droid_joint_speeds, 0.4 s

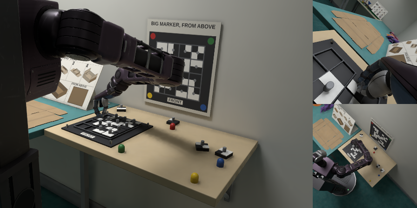R joints 68 36 -90 91 91 -42 -30, 486 -16 36, 0 4 -100, 22 98 4, 4, tips 12 31 105, 21 47 106, 5 48 105, -8 34 50, -18 34 45. Torso joints 644. Base. Camera -483 -465 404, 94 21 -28, 23 -97 6

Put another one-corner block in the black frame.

[0.01, 0.00, 0.00, 0.00, 0.00, -0.01, 0.00, 0.96, -0.002, -0.018, 0.005, 0.003, 0.012, 0.004, 0.000, 0.008, 0.003, 0.000, 0.000, 0.000, 0.000, 0.000, 0.000, 0.000, 0.000, 0.000, 0.000]
